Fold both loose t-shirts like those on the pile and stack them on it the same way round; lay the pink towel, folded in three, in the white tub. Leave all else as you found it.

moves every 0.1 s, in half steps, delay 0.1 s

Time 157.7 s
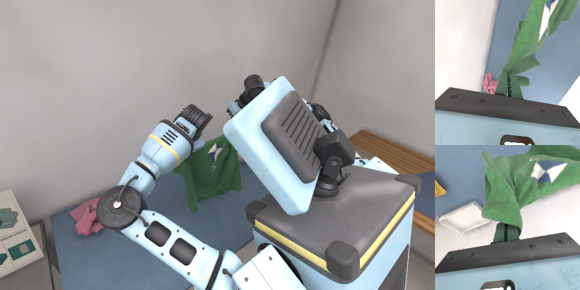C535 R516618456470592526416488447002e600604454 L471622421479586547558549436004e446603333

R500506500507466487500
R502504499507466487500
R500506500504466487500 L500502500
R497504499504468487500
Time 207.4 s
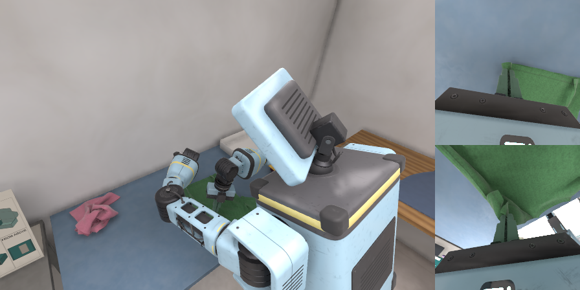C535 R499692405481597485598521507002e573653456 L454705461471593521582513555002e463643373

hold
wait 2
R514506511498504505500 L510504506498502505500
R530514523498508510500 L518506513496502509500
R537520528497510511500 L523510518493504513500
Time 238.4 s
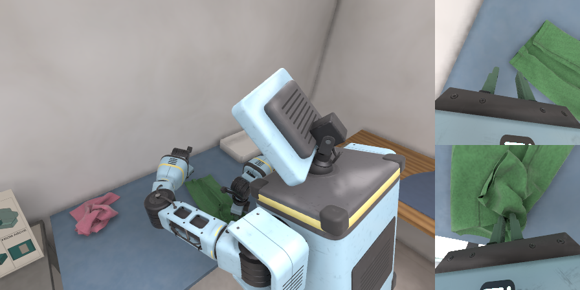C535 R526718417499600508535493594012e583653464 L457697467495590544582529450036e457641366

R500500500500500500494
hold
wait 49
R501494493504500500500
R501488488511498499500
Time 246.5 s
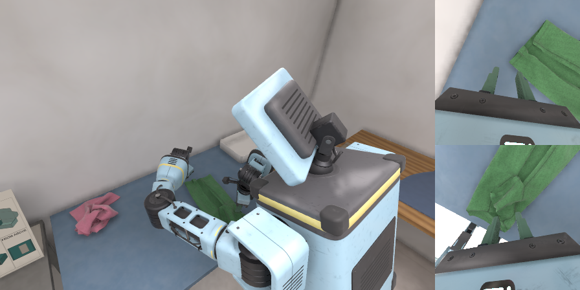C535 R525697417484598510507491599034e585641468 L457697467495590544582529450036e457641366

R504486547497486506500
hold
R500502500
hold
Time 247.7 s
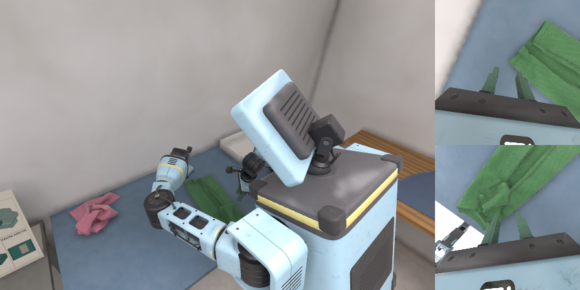C535 R526694427479598505497494600034e596640475 L457698467495590543582529450036e456642366

R498498501e490518507 Le488518499
Re490520507 Le487520500
Re488522508 Le487522500
R500498500e488524508 Le487522500
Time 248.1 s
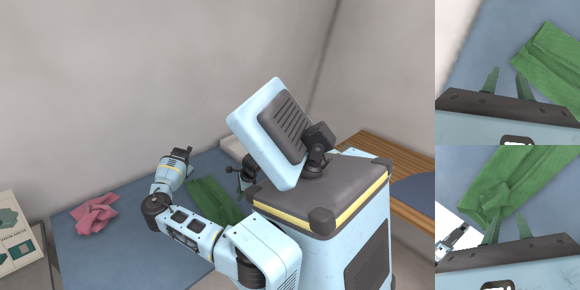C535 R526693427478597505497494600034e594643476 L457697467495590544582529450036e453646366

Re488524506 Le488524502
Re488524506 Le490524503
Re488522506 Le490524503
Re488522504 Le490524503
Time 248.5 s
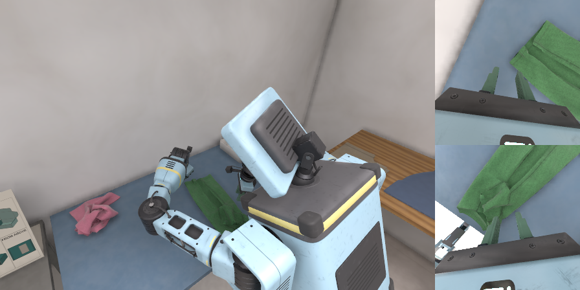C535 R526693427478597505497494600034e592649478 L457697467495590544582529450036e451651366

Re488522504 Le493526504
Re488522504 Le493524504
Re488522504 Le494524505
Re488522502 Le496524505
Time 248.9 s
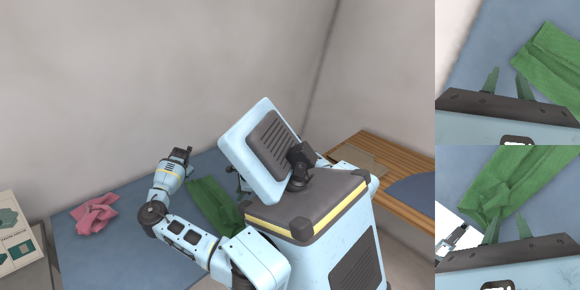C535 R526693427478597505497494600034e590654479 L457697467495590544582529450036e449657367

R498500501e489518501 L500500500e496522505
Re490518503 Le496520505
Re489520501 L500502500e497522506
Re489518501 Le497522506
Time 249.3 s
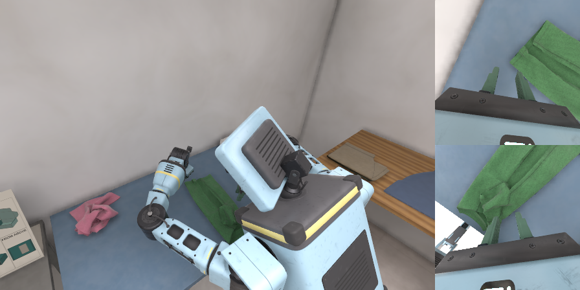C535 R526693427478597505497494600034e588658480 L457697467495590544582529450036e448662368

Re491514500 Le497518508
R500502500e491514500 L500502500e498516505
R500502500e494512501 Le498512505
Re493512499 L500504500
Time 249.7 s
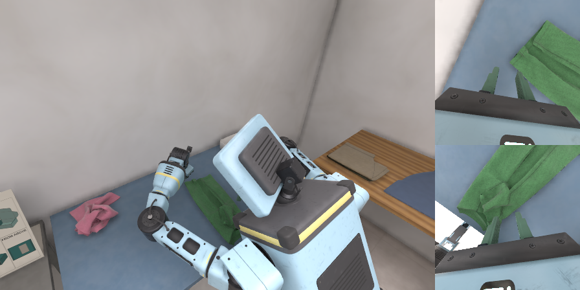C535 R526693427478597505497494600034e586662480 L457697467495590544582529450036e447666369

Re496508500 Le499510503
Re497504499 Le499506503
hold
hold
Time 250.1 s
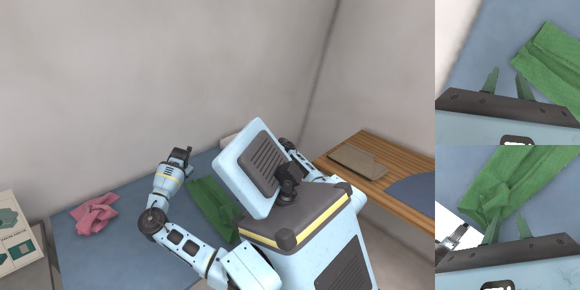C535 R526693427478597505497494600034e585663480 L457697467495590544582529450036e447668369

hold
hold
R489508522499496498500e516486505 L502506504497504499500
R476512542499490498500e525488509 L503510505495508498500
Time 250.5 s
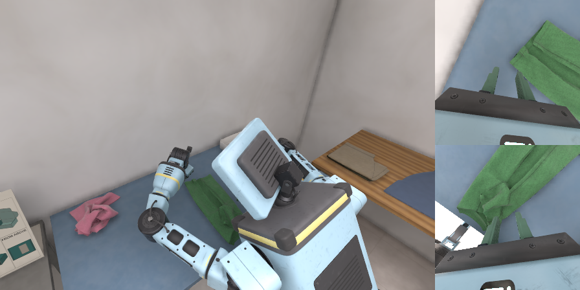C535 R525694427479598505496494600034e585663480 L457697467495590544581529450036e447668369

R472512551497486499500e520504508 L504510507492508497500
R471512549497486499500 L501508506492508497500
R471512549497488499500 L504508507492508497500
R472510546499488498500 L503508505492508497500
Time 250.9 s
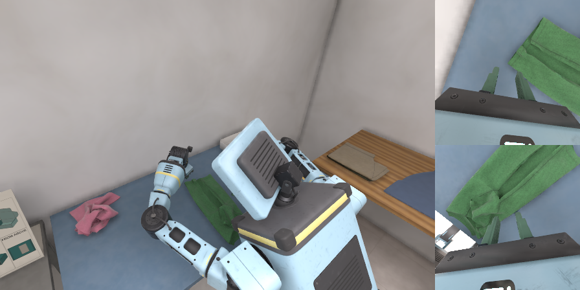C535 R519696438479598502487495599034e589663482 L457699468500592539578524443036e449668372

R473510548500486500500 L503508505493510499500
R471512549498486501503 L503508505495510498500
R471512549497488499500 L503510505494508497500
R471512549499488498500 L504510507492508497500
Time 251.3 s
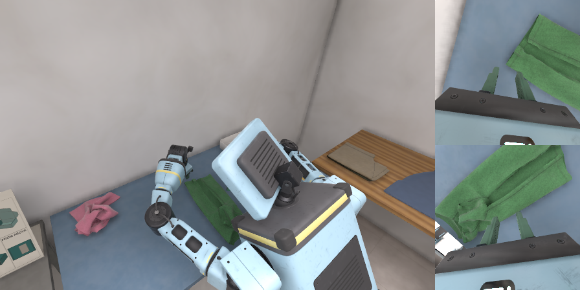C535 R513698448480598498477497597037e590667482 L458701470504594534575520437036e451668376

R471512549499486498500 L504508507493508499500
R473512548499486498500 L505508506493508499500
R473510548498488501500 L503508505492508497500
R470510547498488501500e491500496 L503508505492508497500
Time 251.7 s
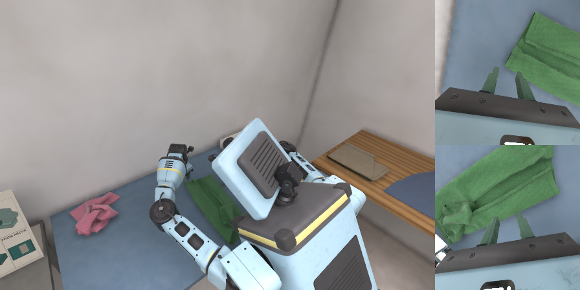C535 R507701459482598495467498595037e588669482 L459702471507596528571515431036e454668380

R471510549499488498500 L503508505493508499500
R471510549499488498500 L503510505495508498503
R473512548498486501500 L503510505494508497500
R471512549498486501503 L504508507492510497500
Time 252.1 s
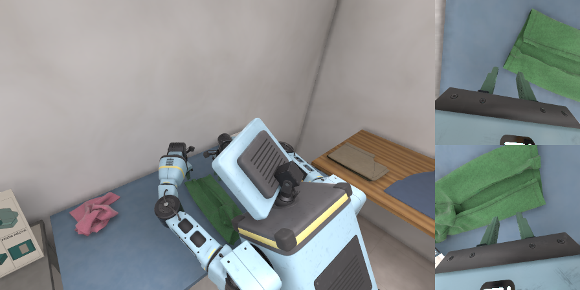C535 R501703469483598492459500591037e585669480 L460704472511597522567510426039e458668384

R471510549500488500500 L504508507493510499500
R472510546499488498500 L504508507493508499500
R470510547499488498500 L503508505492508497500
R471510549500488500500 L504508507492508497500
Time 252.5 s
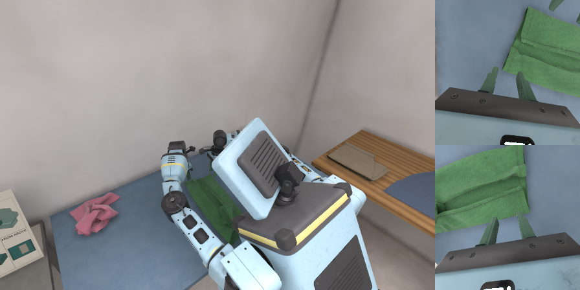C535 R495705480485598489450502586040e579670477 L461706473514598516561504421039e463667389

R471510549500486500500 L502508508493508499500
R474510545500488500500 L503506505495508498500
R483506527500494500500
R494502510500498500500
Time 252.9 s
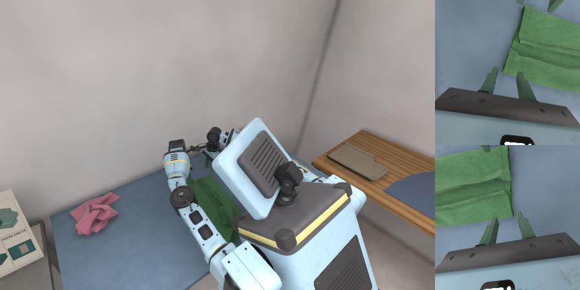C535 R489708490486598487442503582040e568668471 L461708475516598510557499418039e470666394

L500500500498500501500
hold
hold
R496516497499504498500 L499516503500504500500
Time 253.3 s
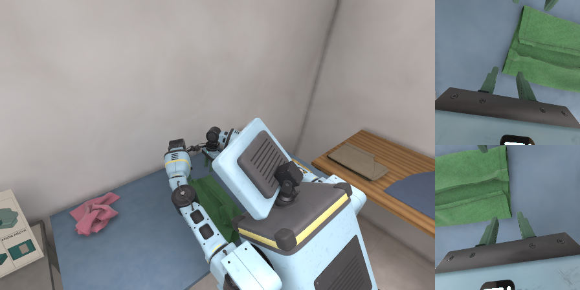C535 R489708490486598487442503581040e567667469 L461708475516598509556499417039e471666395

R495532496498508496500 L500530504500508500500
R494538497497508495500 L501536506498510501500
R496532497495508496497 L500530504498510501500
R498528496495508496497 L499528503498510501500
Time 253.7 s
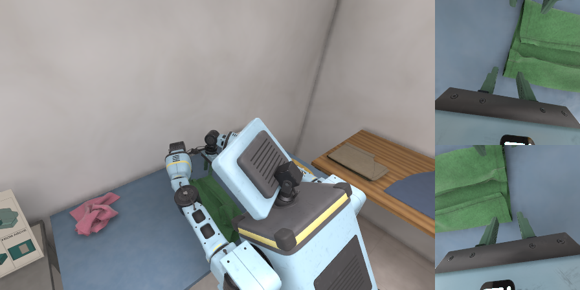C535 R488714489488598486446506584040e565670468 L461713476517598508552498414039e473668397

R499528498497508495500 L499528503498508501500
R497526499 L501526502498506501500
R498522501499502498500 L500522500
R500520500 L500520500
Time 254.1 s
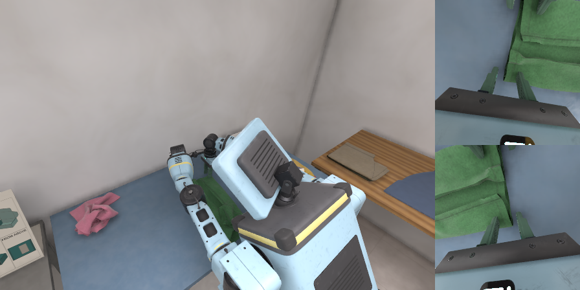C535 R487720489491598484450509586037e562672466 L461719476517598506547497412039e478670400

R500518500 L500518500
R500512500
R500504500
L498504501
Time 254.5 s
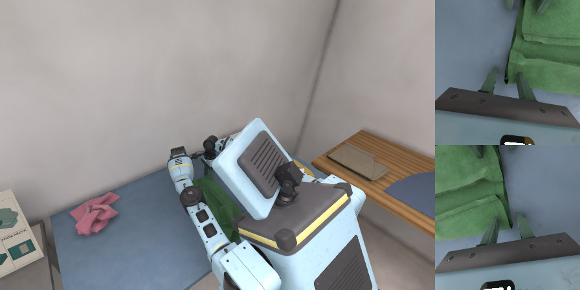C535 R487722489491598484450509586037e562674465 L462721476517598506547497412039e478671400

hold
hold
R501506497499500498500 L501506497499500498500
R503506494496500497495 L502508495499500498492
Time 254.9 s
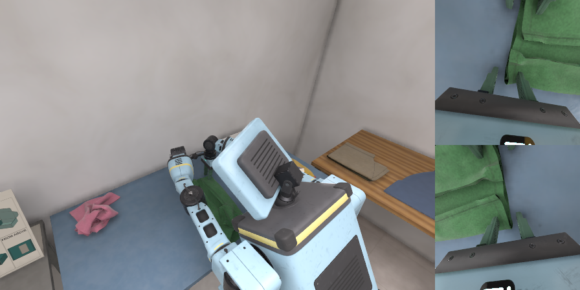C535 R487722489491598484450509586037e562674465 L462721476517598506547497412039e478671400

R504506491495498496500 L502508495496500497500
R504508491495498496490 L502506495496500497491
R504508491494500497500 L502506495
R504506491494500497490 L502508495499500498492
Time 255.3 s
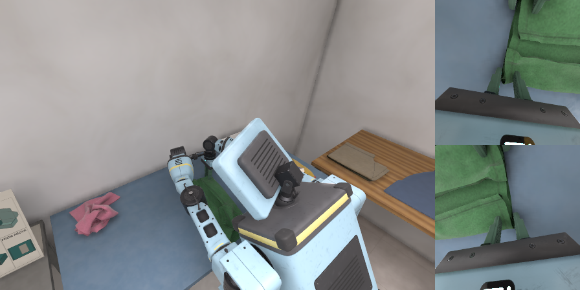C535 R488722488493598482450512586026e561674465 L462722474519598504547494412025e478671400

R506508490495498496490 L503506494496502497500
R505506493495498496494 L502508495496502497494
R503506494 L502508495
R503506494496500497492 L502508495499500498494
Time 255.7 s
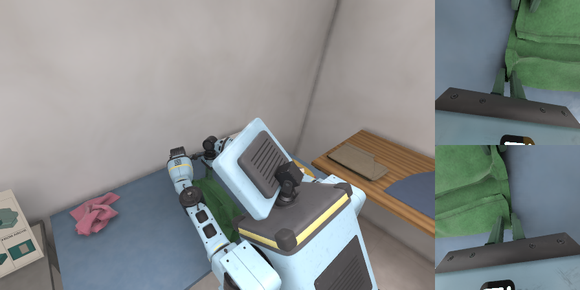C535 R489722487495598479449515585017e561674464 L463722473520598502546492411012e477672400

R503506494496500497500 L502508495496500497494
R502508495496500497500
R500506500497500499495
R500506500500500500495
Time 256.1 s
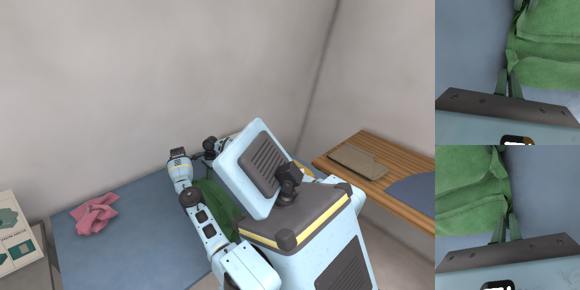C535 R489722486496597477449518584005e560674464 L463722472521598500546491412006e477672399

R500508500500500500500 L500508500500500500490
hold
hold
hold
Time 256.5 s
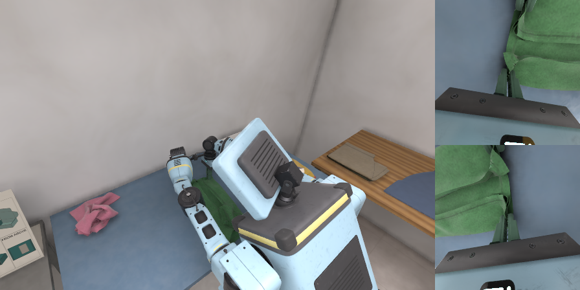C535 R489722486496597477449518584004e560674464 L463721472521598501546491411005e476672399

R500490500501500502500 L500492500502498499500
R501474497505500504500e525490526 L501474497504498500500
R503462496505500506500e534482530 L502462495505498502500
R504458495505500506490 L505458493506496503500
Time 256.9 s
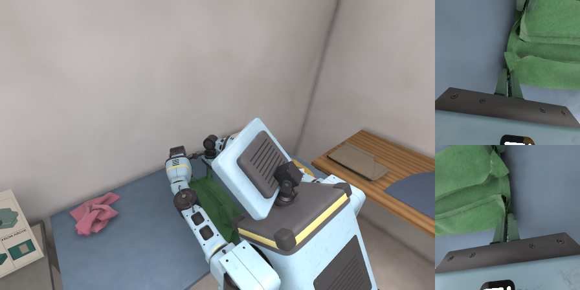C535 R489719485494598479449515585004e563673466 L463718472520598503546493412005e473672397

R504456495505500506500 L507458492505496502500e467480475
R505460493505500506500 L504460491505498502500
R506460490505498506500 L506458490505498502500
R510458488505498504500 L509458486504496503500
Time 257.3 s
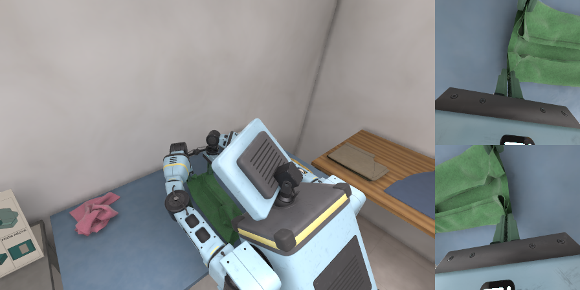C535 R491710484489598484448509585004e569670471 L464709470518598507549498413005e465669391

R511458486505498504500 L511456483504496503500
R511456483505498504500 L514454479504496503500
R515458481505498504500 L515458477504496503500
R516462478506498503500 L517460476504496503500
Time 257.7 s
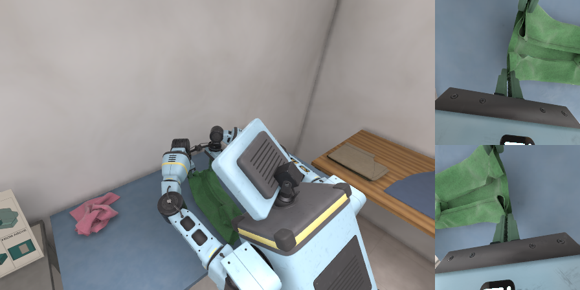C535 R493700480486598487447504585004e574667474 L467699466515598511551501414005e460666386

R518466477506498503500 L521462476504496503500
R518468477505496504500 L520466474505494502500
R518472477505496506500 L520472474505494502500
R518476475507498505500e526486511 L522476473505494502500e480488474
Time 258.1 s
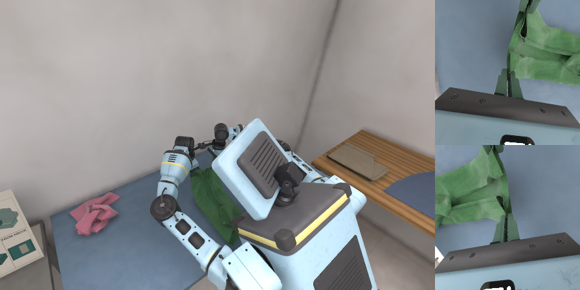C535 R497693476483598491445498584004e579664477 L471692461512598515555506417005e455663381

R520478474509498504500 L525478469506494503500
R522478473509496504500 L524478467506492503500
R521480471507496505500 L525480467506492503500
R523482470507498505500 L527482466506492503500
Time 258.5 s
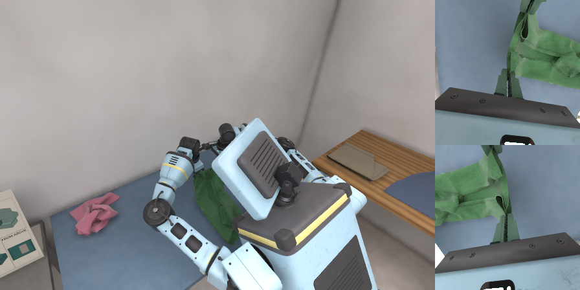C535 R501688470479598497444490582004e584662479 L476687454509598520559511420005e451661375

R524486467507498505500 L528486463506494503500
R524488467507496505500 L528490463505494504500
R515494481 L518494477
R506498495 L505498493500498500500
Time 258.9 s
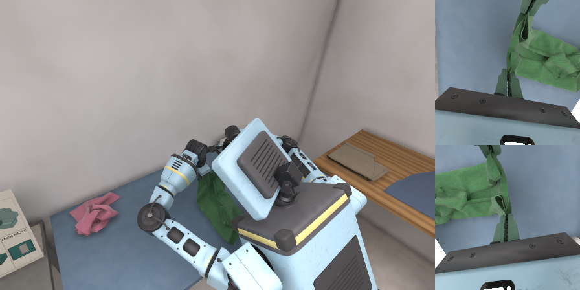C535 R506685463475597502443483580004e589661481 L482684446504597525562517424005e448661370

R500502500500500500500
hold
R500500500
hold
hold
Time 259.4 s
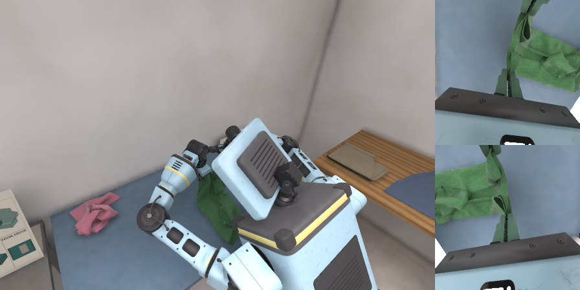C535 R506685463475597502443483580004e589661481 L482684446504597525563517424005e447661369

R498500501 L501500502
R497500504 L500500504 B499501500
R497500506 L497500506 B497501500
R496500509 L495498507 B495501500
R497500511 L495498512 B493501500
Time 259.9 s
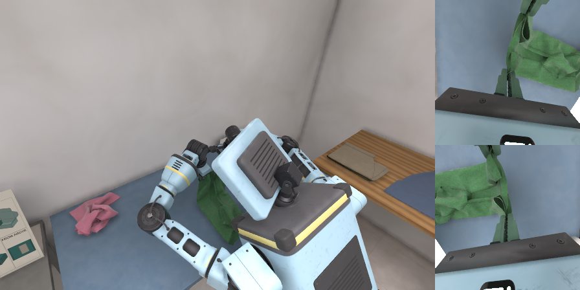C535 R506685463475597502443483580004e589661481 L482684447504597524563516424005e448661369

R495500516 L495500516 B492502500
R493500517 L493500517 B490503500
R490500519 L490500521 B489503500
R490498521 L489500522e508494512 B488503500
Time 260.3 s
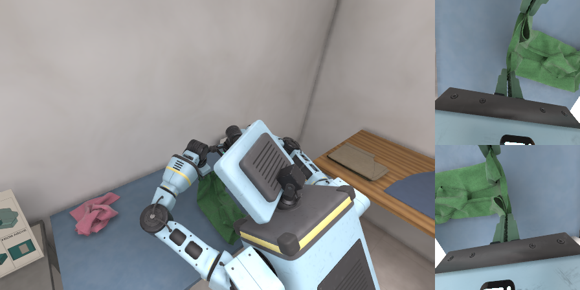C535 R506685463475597502443483580004e590661477 L482684447504597524563516424005e451660368

R491498525 L491500525e509494513 B487503500
R490500528e496492497 L490500528e512494514 B486503500
R487500527 L487498527 B485504500
R487496527 L488496529503500501500 B484504500
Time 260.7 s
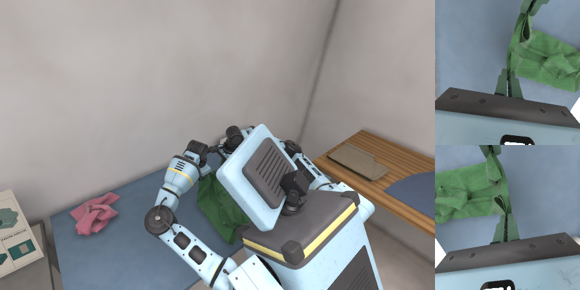C535 R506685463475597502442484580004e591661472 L482684447505597524563516424005e455660366

R487506527 L487506527 B484504500
R487498532 L486500530 B485504500
R487498532 L487498532 B485504500
R488500529 L486498530 B484504500
